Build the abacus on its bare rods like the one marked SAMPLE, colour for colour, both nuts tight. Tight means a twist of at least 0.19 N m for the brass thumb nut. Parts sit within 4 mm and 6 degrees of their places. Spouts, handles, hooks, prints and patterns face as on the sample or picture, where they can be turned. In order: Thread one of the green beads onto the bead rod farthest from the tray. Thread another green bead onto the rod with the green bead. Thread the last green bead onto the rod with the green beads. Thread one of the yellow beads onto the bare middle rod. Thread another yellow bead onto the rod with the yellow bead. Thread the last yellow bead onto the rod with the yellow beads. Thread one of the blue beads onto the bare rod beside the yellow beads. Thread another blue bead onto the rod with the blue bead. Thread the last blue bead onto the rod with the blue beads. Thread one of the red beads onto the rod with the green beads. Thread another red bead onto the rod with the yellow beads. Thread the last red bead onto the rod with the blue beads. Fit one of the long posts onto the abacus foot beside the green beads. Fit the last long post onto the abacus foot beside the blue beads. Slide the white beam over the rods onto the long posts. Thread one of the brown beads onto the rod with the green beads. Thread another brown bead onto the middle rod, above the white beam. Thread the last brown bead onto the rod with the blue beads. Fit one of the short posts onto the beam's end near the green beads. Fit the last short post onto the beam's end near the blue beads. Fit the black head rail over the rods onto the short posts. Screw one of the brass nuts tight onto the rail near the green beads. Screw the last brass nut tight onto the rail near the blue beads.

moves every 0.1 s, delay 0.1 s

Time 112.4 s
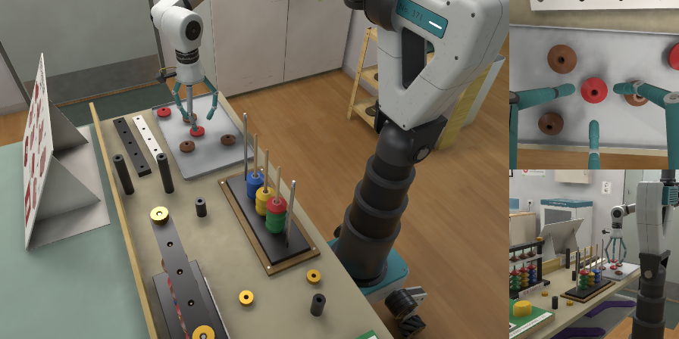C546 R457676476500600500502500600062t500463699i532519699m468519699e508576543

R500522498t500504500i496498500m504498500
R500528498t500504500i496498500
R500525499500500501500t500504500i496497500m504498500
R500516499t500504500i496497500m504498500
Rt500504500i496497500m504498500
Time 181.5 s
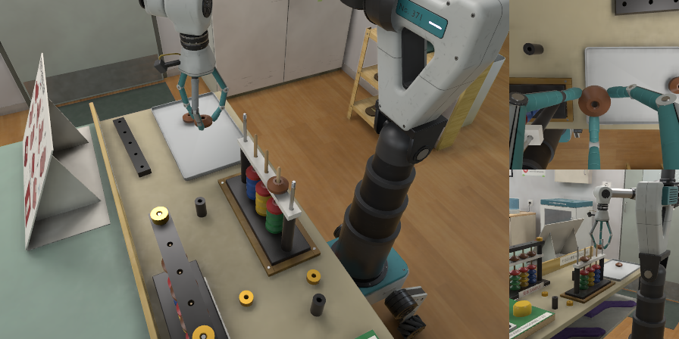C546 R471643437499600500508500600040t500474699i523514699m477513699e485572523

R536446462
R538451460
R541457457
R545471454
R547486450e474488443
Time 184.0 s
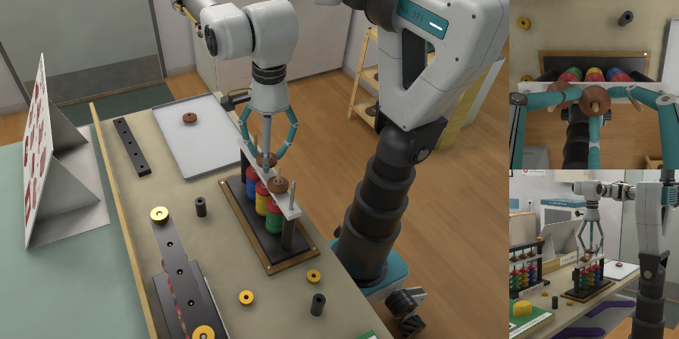C546 R507643397501600501508499600040t500475699i523514699m478513699e465574473

R502514500e501505506
hold
hold
R501500499
hold
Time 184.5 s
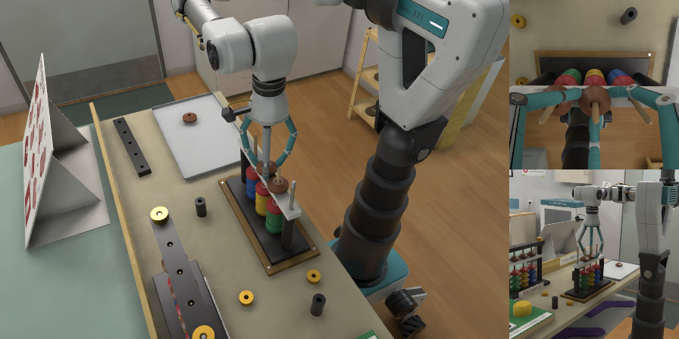C546 R507647397501600501508499600040t500475699i523514699m478513699e465575473

hold
R502498499t500506499i491495498m509495498
R502496499t500499500i500499500m501500500
R501495499i501500500m499500500
R501492500t500499500i501501500m499500500
R501482500t500498500i501501500m498500500
R500468502t500497500i502501500m498501500
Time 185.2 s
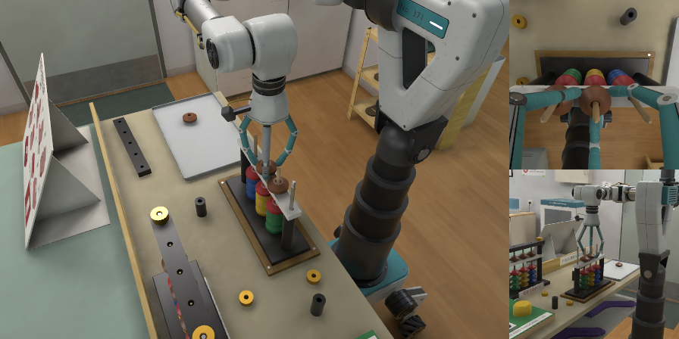C546 R507645397501600501508499600044t500473699i525515700m476515700e465574473

R497451507t500491500i507503499m492504499
R492441515i507503500m492504500
R483448530t500494501
R475462545m498501500
R468478557
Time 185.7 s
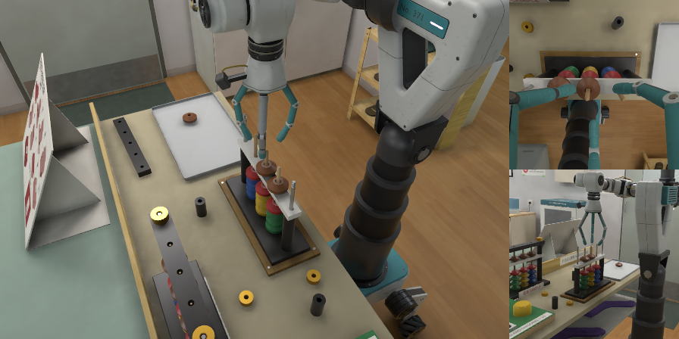C546 R504627402500600501508499600062t500463700i533518700m467519700e467565484

R464490563e531500587
R464502564e537505585
R464513563
R466523560
R466529558500501501500
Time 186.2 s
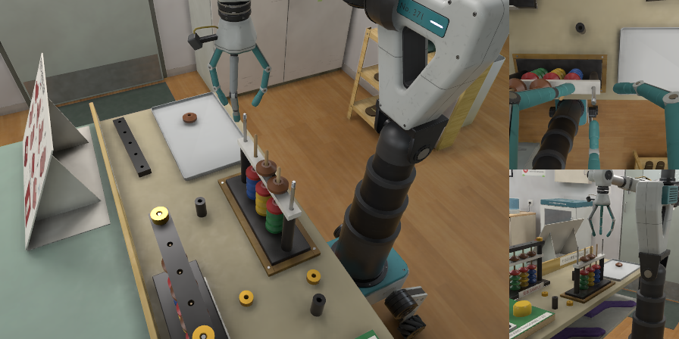C546 R489626427501600500508500600063t500462700i533518700m467519699e480568516

R467533557
R467535557
R467537556
R468538556
R468538556
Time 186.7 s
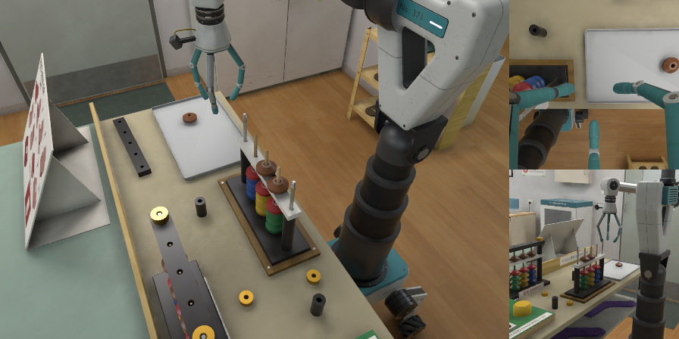C546 R475640449501600500509500600063t500462700i533518700m467519699e499572536

R468537556
R467537556
R467537556
R467538556500500501500
R468538555
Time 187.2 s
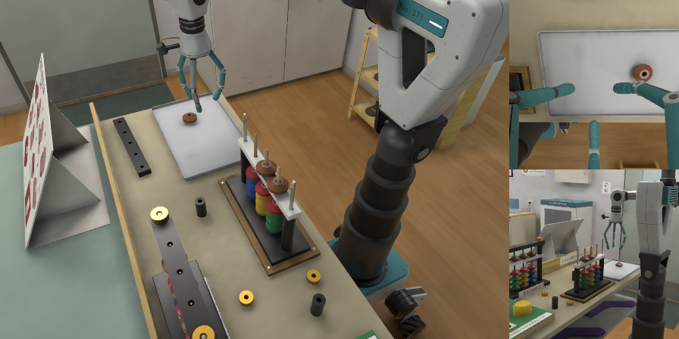C546 R462655472501600500509500600063t500462700i533518700m467519699e511572545

R471540552
R474542546
R480541535
R487536524
R494525512
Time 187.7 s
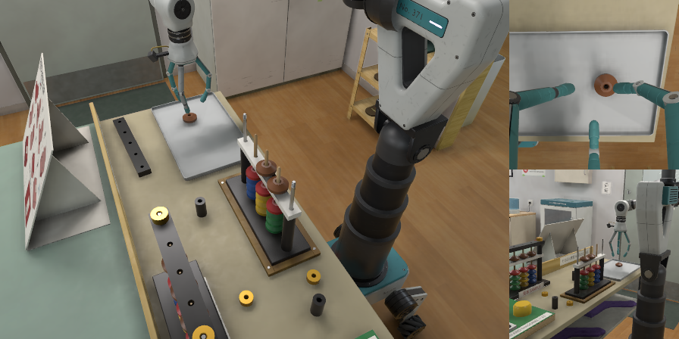C546 R451672490501600500509500600063t500462700i533518700m467519699e514573547

hold
hold
hold
hold
hold
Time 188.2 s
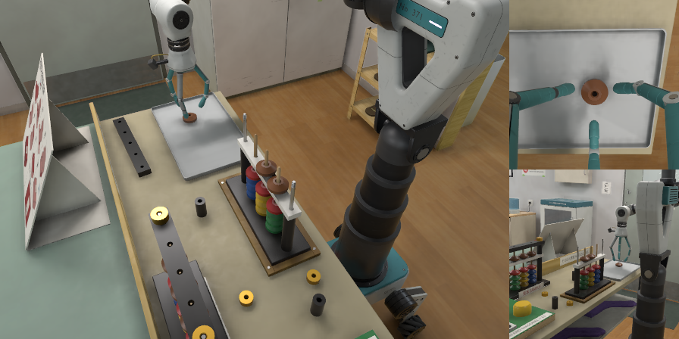C546 R449677493500600500509500600063t500462700i533518700m467519699e513573547

hold
R501510500t500506500i495498500m504498500
R501521500
R501527500t500506500i495497500m504498500
R500523499t500506500i495497500m504498500
R501514500t500506500i495497500m504497500
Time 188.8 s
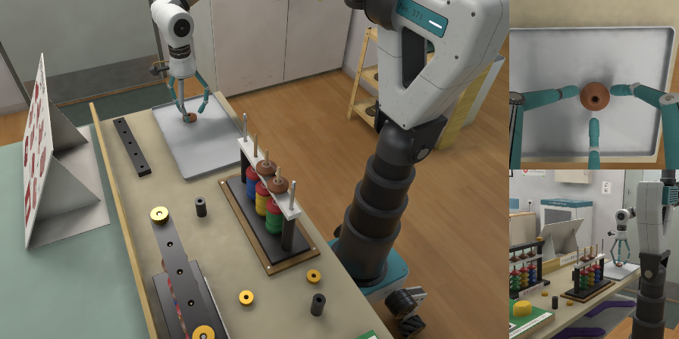C546 R449684493500600500509500600049t500470700i526515700m472516700e511575545

Rt500506500i495497500m504497500
Rt500506500i495497500m504498500
R501500499t500503499i496498499m504498499
Rt500508497i489494496m511494497
Rt500513496i483490494m517490495
Rt500514496i482489494m518489495
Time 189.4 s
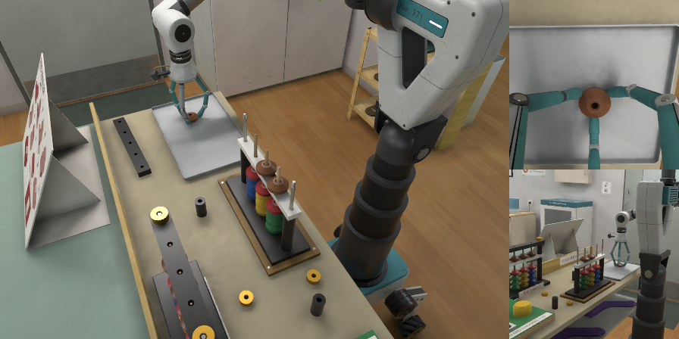C546 R449686493500600500509500600041t500476699i523514699m475515699e511575545

Rm518489494
R502492498
R504480496i482490494
R508465488
R515453479
R521448468
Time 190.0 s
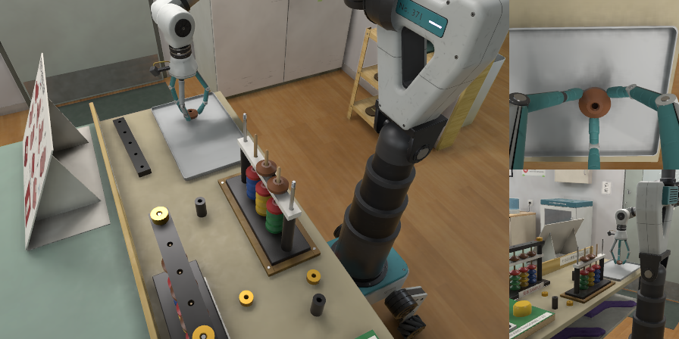C546 R451678490500600500509500600040t500476699i523513699m475514699e513573546

R526448460
R529450455
R531453452
R532454451
R533455451
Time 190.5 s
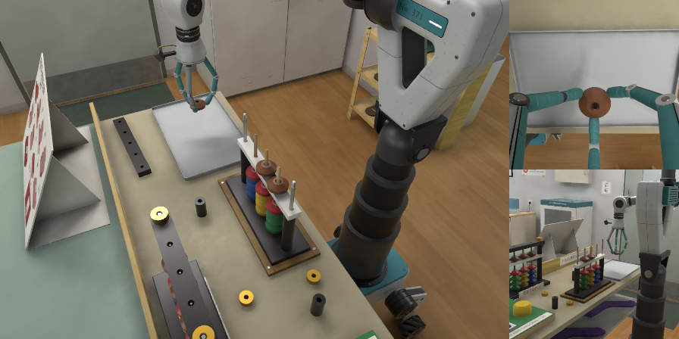C546 R461659473499600500509500600040t500476699i523513699m475514699e511572545

R532455451
R532455451e474497484
R532455451e471495479
R532455451e468492476
R533456451
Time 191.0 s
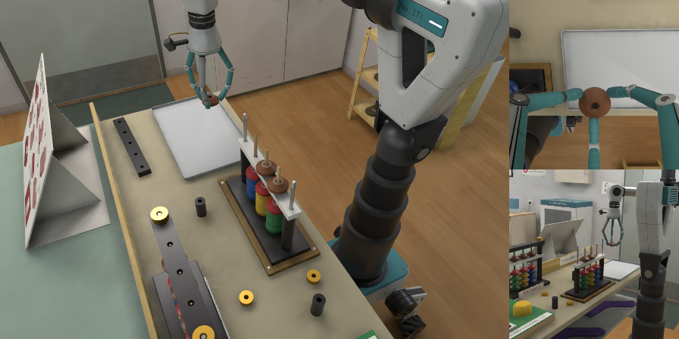C546 R474641454499600500509500600040t500476699i523513699m475514699e500572538

R533456451m518490494
R533457450
R534459448
R535465446
R536474444
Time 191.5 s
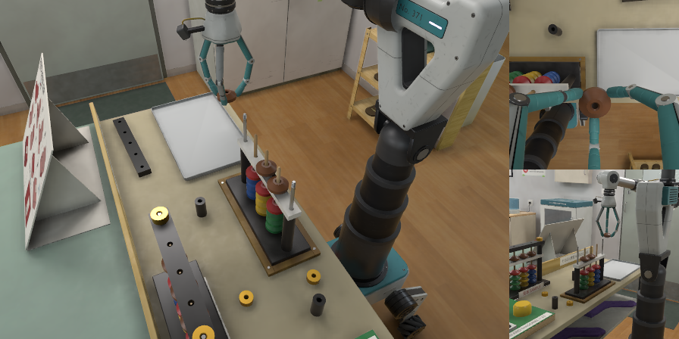C546 R486625434499600500509500600040t500476699i523513699m476514699e483568520

R538486442e463488439
R538500442
R534512449
R526521462i481491494
R517520477
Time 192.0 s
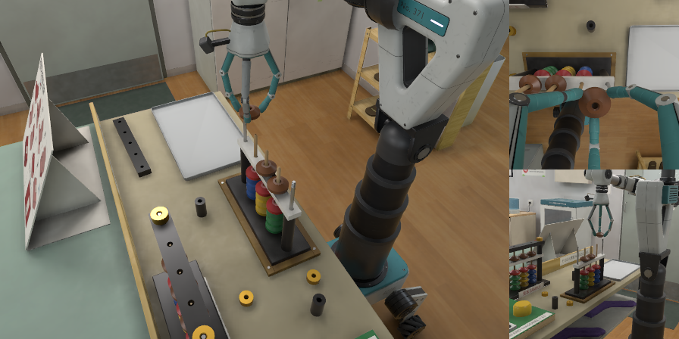C546 R500625412500600500509500600040t500476699i523513699m475514699e470565494

R509513489
hold
hold
hold
hold
R500504498
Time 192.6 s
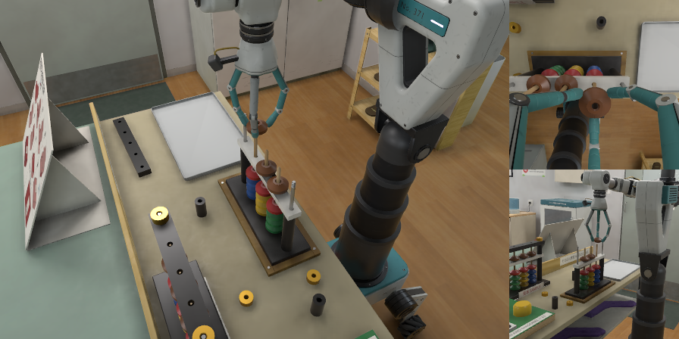C546 R502629410500600500509500600040t500476699i522514699m475514699e469567491

R499509497
R499512498
R500513498
R501517499
R501522499
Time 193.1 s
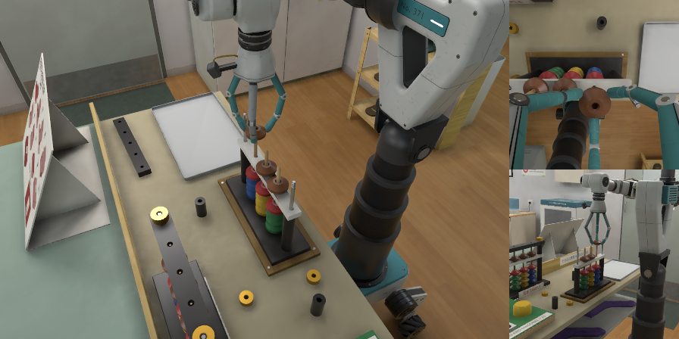C546 R501633409500600500509500600040t500476699i522514699m475514699e469569491

R501528499
R501532500501500500500
R502530500
R502524499
R502514499
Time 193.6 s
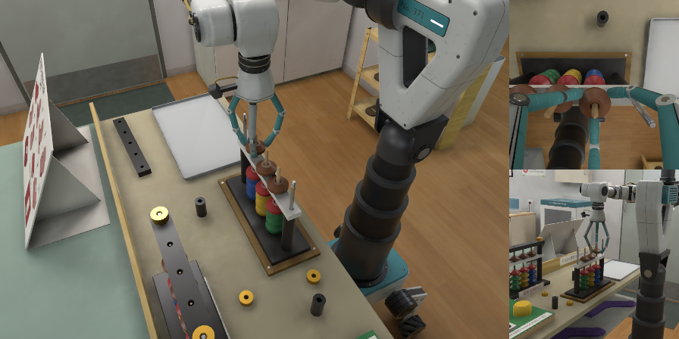C546 R501645409500600501509499600040t500476699i522514699m475514699e469575491

Rt500512497i482490494m519491495
hold
hold
hold
R501498500t500506499i490495498m509495498
R501497500t500499500i500500501m500500501e501496505
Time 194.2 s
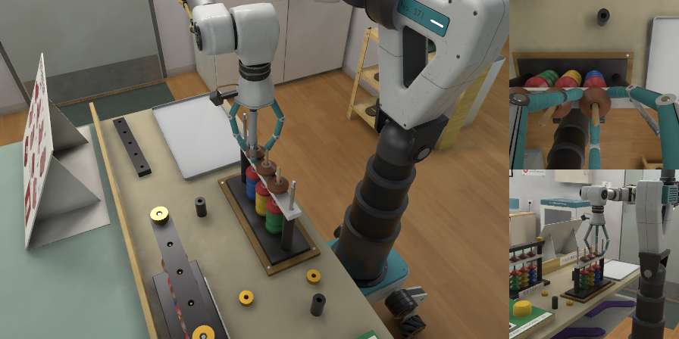C546 R501647409500600501509499600040t500476699i523514699m475515699e469576491

R501495499i501500500m499500500
R501493499t500499500i501501500m499501500
R502482498t500498500i501501499m499501499
R503468496t500497500i502501500m498501500
R507452488t500492500i505502500m495502500
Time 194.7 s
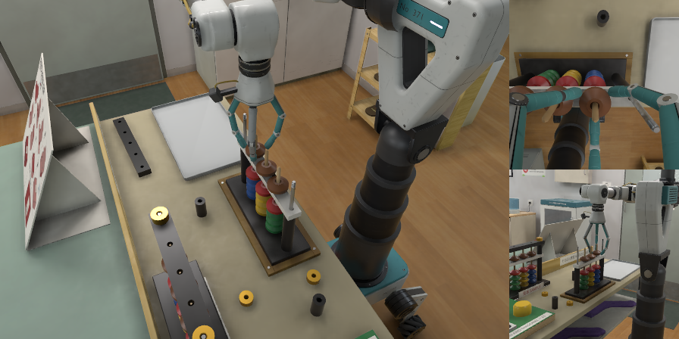C546 R501642409500600500509500600047t500472699i525515700m473517699e469573490

R511444477m496502500
R518450461m499500500e489472454
R524462447e489475437
R529477438
R531486433500500500500
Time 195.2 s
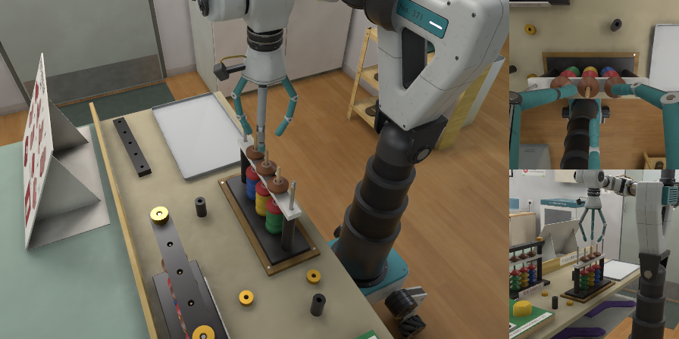C546 R507625394500600501509499600056t500466699i530517700m470517699e465563470

R532493431
R532497430
R531505431
R530514433
R528527439
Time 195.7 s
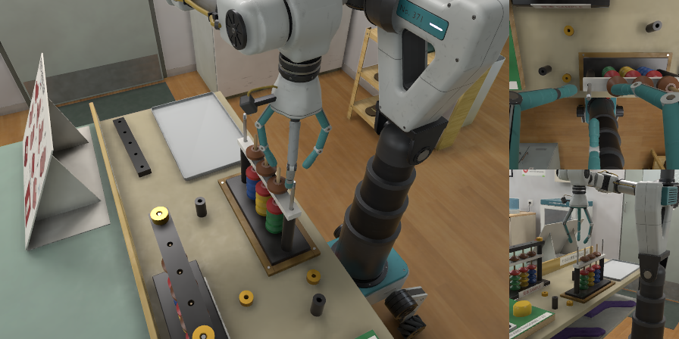C546 R519625367500600501509499600056t500466699i530517700m470517699e468561438

R526539444
R523550451
R520557456
R518561461
R517562463
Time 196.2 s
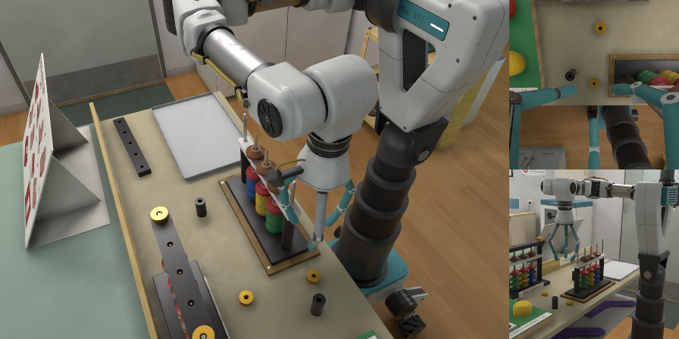C546 R528644347500600501509499600056t500466699i530517700m470517699e475571418

R516562467
R514561471
R511554478
R508544485
R505528492
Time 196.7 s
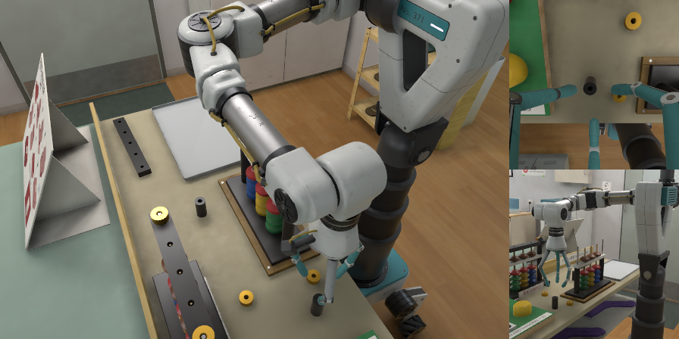C546 R533667336500600501509499600056t500466699i530517700m470517699e482584408

hold
hold
R501501500
hold
hold
hold
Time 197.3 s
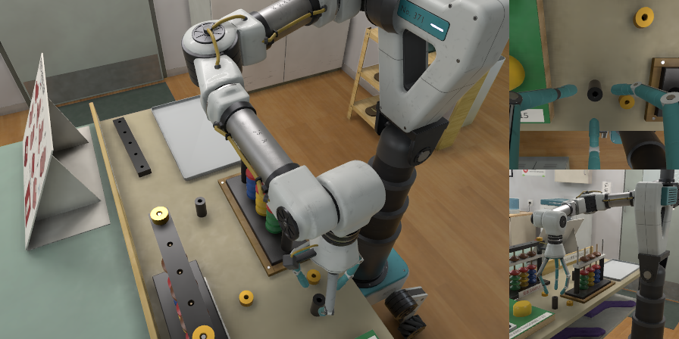C546 R533671336500600500509500600056t500466699i530517700m470517699e483586408

hold
R501500500
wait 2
R501513500t500505500i495497500m504497500
R501525500
R502532501t500505500i495497500m504498500
R502528500t500505500i495497500m504498500
R501518500i495497500m504498500
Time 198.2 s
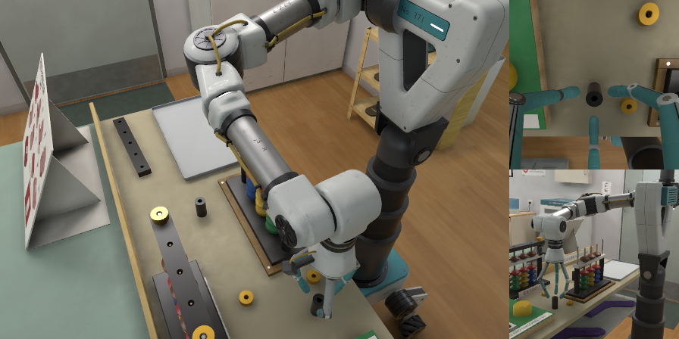C546 R533678336500600500509500600044t500472699i524514700m475514699e484590408

R501509500t500504500i495497500m504498500
R501503500t500504500i495497500m504498500
Rt500504500i495497500m504498500
Rt500504500i495497500m504498500
Rt500504500i495497500m504498500
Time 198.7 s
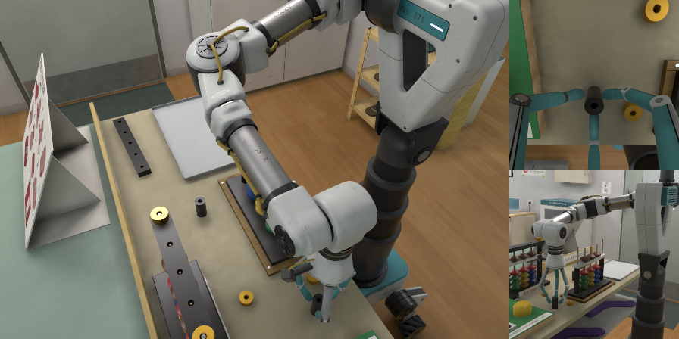C546 R533682336500600500509500600028t500479699i516509700m481511699e484592408

Rt500504500i495497500m504498500
Rt500499500i499499500m504497500
R501492500t500504499i494496497m506496498
R501479500499500501500t500510496i487493494m512493495
R499462504t500515495i482490492m517491493
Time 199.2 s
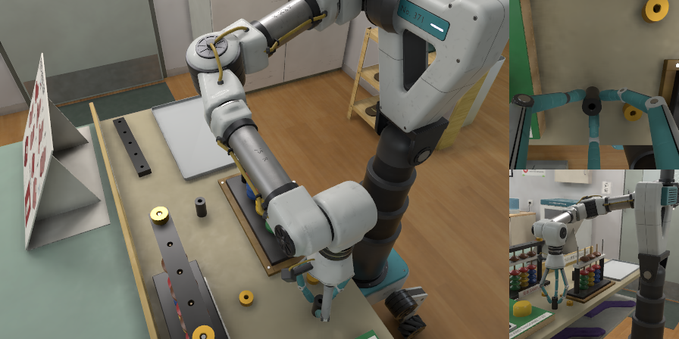C546 R533681336500600500509500600022t500481699i512507699m484509700e484591408

R497447512i484491493
R494440520
R491436527m517490493
R489436531i485490493
R488436534
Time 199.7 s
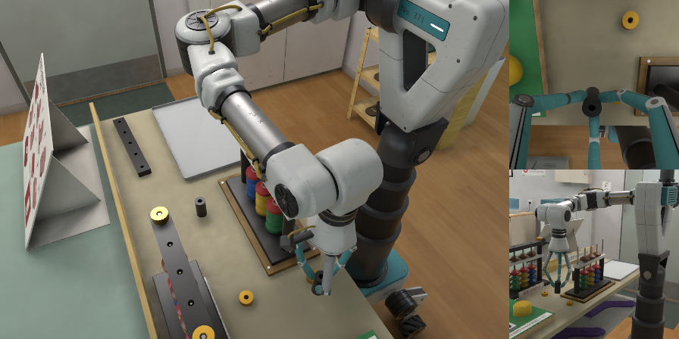C546 R531660342499600499509501600020t500482698i511507699m485509699e477578415

R488437535
R489437534
R489437534
R489437534
R488438535
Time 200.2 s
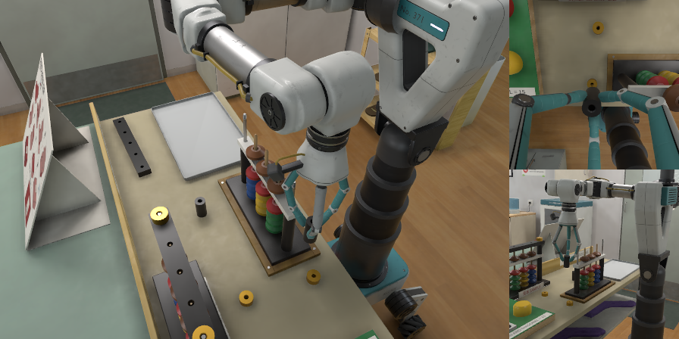C546 R525635356499600499509502600020t500482698i511507699m485509699e471565428

R488440536
R488454534
R491477529i485490494
R494495521
hold
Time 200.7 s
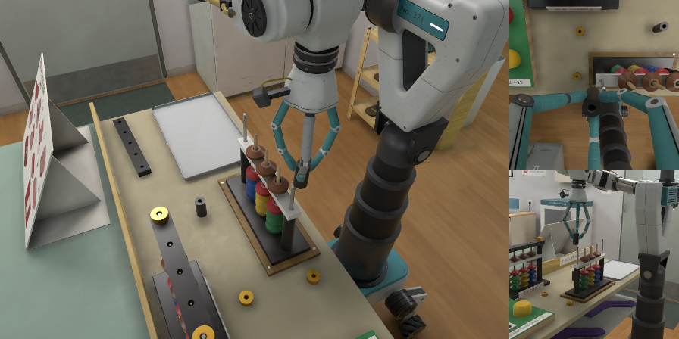C546 R520617369499600499509501600020t500482698i511507699m485509699e468557441

hold
R501501500501500500500
hold
hold
R501499500
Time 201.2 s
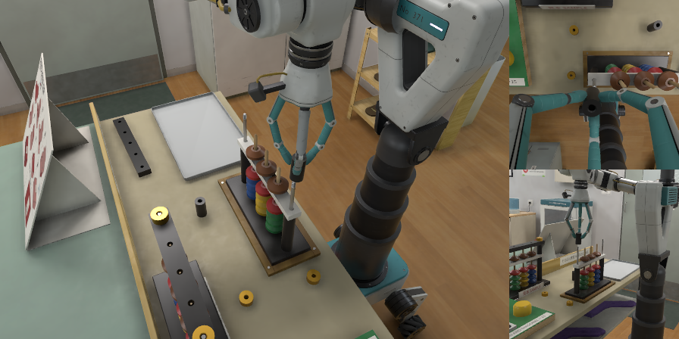C546 R520618371500600500509500600020t500482698i511507699m485509699e468558441

hold
R500502500i486489494m516489493e499499505
R498507500501500498500
R498512500
R499514500
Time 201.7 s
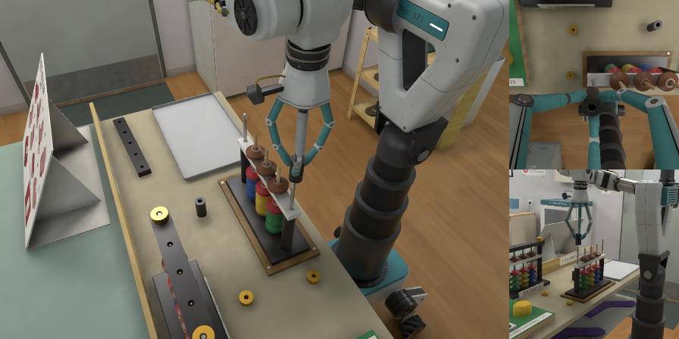C546 R519620371501600500509500600020t500482699i512506699m485509699e467559442

R500519499
R501526499
R501536499
R501544500
R501543500
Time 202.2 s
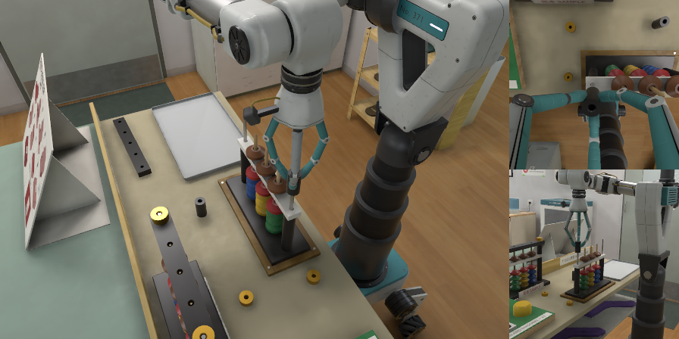C546 R519631371502600501509499600020t500482698i512506699m485509699e467565443

R502536499
R502524499
hold
hold
hold
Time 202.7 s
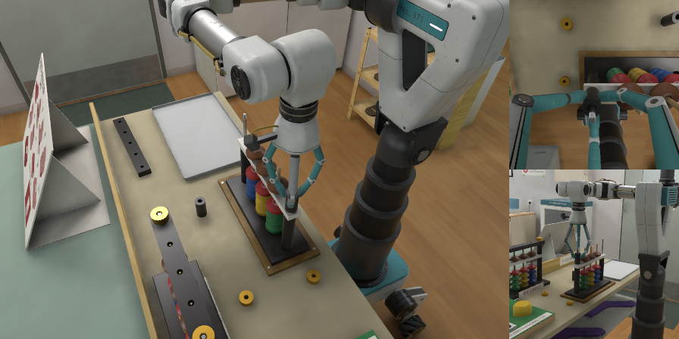C546 R519641371502600501509499600020t500482698i512506699m485509699e466571443

R501500500
hold
Rt500509497i489493496m512491495
R501498499t500503499i496498499m504497499
R502496499t500499500i501500500m500501500
R501495499t500499500i501500500m499501500
R501493499t500499500i502501500m499501500
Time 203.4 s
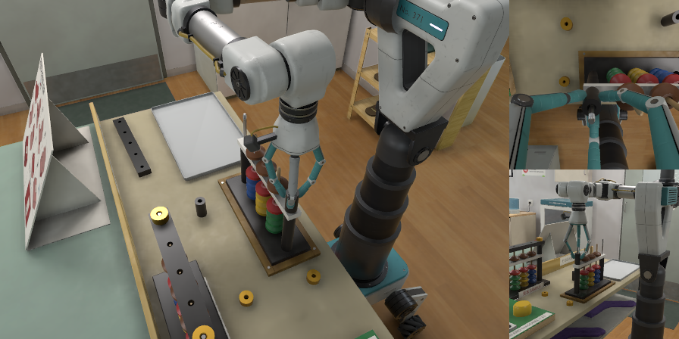C546 R519641371502600501509499600023t500481699i513507699m484510699e466571443

R500483500t500498500m498501500
R497472502t500495500i506503500m495502500
R487461508t500491501i511507500m492504500
R475457515
R460468523
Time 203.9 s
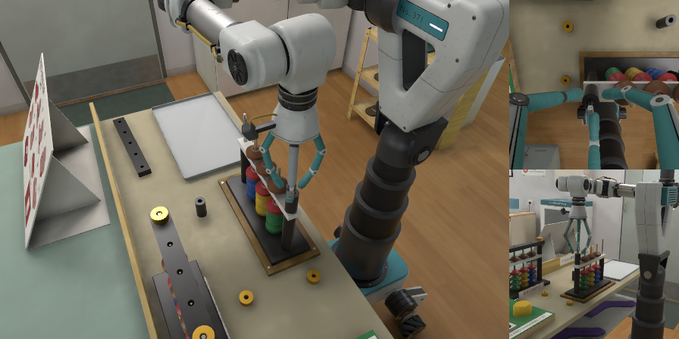C546 R516632372501600500509499600041t500472699i522513699m477514699e466565447

R450485528i502501500
R445506530
R446522530
R450534528500500501500
R453542526e503520548
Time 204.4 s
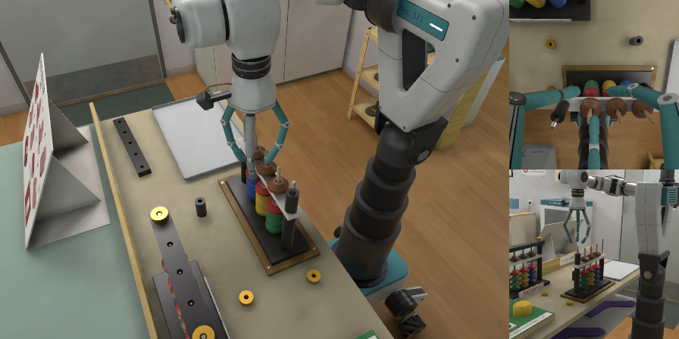C546 R496630383502600500509500600046t500471700i525515699m475515699e465568467

R456547525
R458550524
R460551523500499502500
R462552521
R465552519
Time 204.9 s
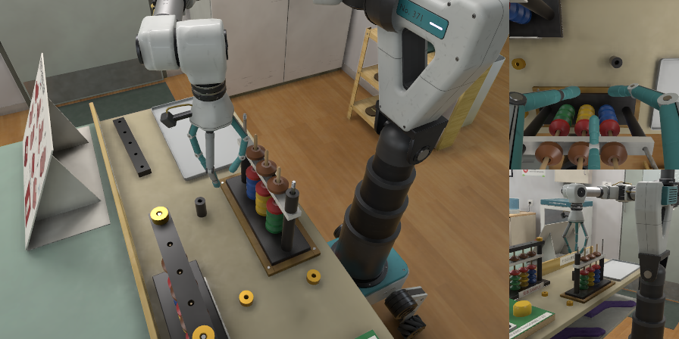C546 R478650393501600500509500600046t500471700i525515699m475515699e467577482

R469552517
R477547513
R486539509
R494525504
hold
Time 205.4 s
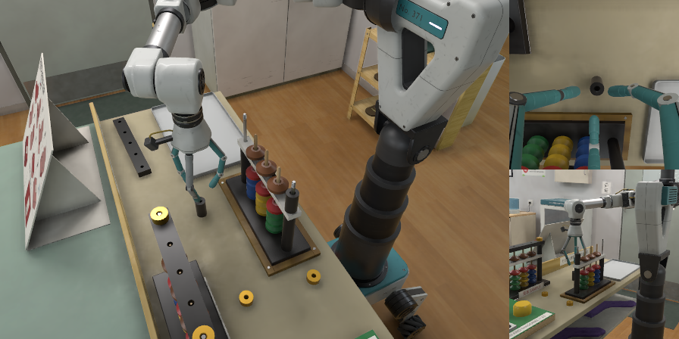C546 R468669399500600500508500600046t500471700i525515699m475515699e468584487

hold
hold
hold
R501512500t500503500i498499500m502499500
R502525500t500505500i496498500m504498500
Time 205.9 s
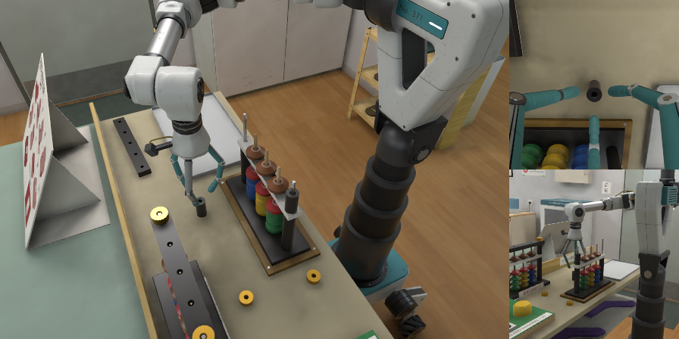C546 R467671399500600500508500600045t500471700i525514699m475514699e469585487

R502532500t500505500i496498500m504498500
R502528499t500505500i496498500m504498500
R501518499t500505500i496498500m504498500
Rt500505500i496497500m504497500e500500500
Rt500505500i496497500m504497500
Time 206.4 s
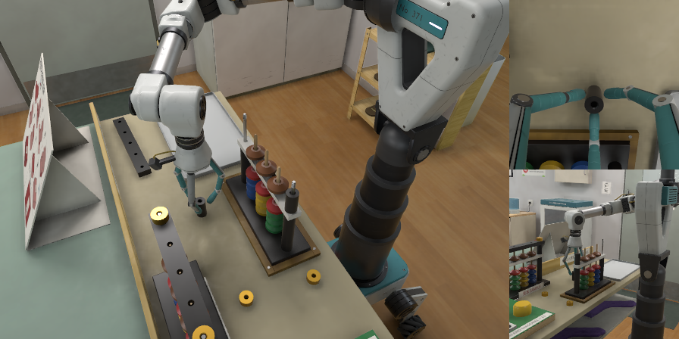C546 R467681399500600500508500600029t500481700i518511699m482511699e469590486

Rt500505500i496498500m504498500
R502499500t500505500i496498500m504498500
Rt500502499i497498499m503498499
Rt500507497i491494496m509494496
Rt500512496i484490494m515491494
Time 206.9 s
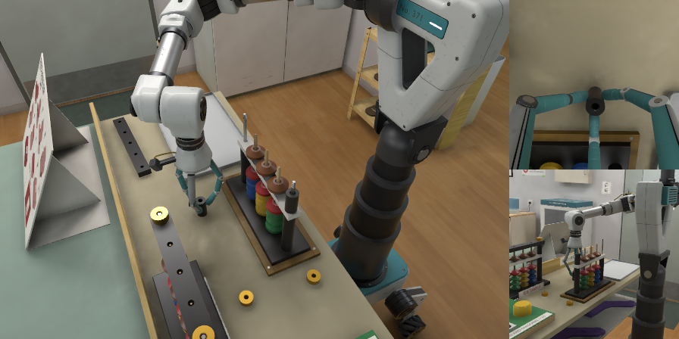C546 R467682399500600500508500600022t500484699i516509699m485509699e469589486

R502492500t500514495i483490493m517491493
R503479501m516491494
R506462504i483489493
R511447508t500512496
R516438512
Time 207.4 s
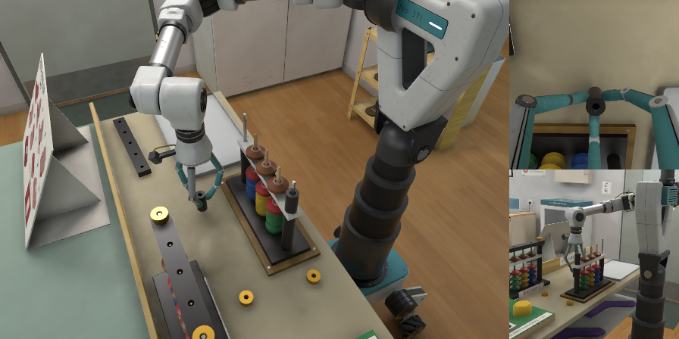C546 R469673400500600500508500600020t500485699i515509699m486509699e469585488

R520433516
R523433518
R525434520
R526435521
R527434521e507472519
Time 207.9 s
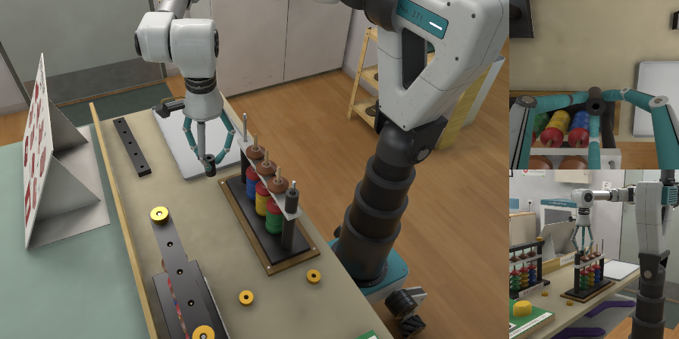C546 R477647407499600499508501600020t500485699i515509699m486509699e470574496

R527434521501501500500e507472519
R528435521e508471519
R530438523
R533443526
R533459526i484487493m516491494
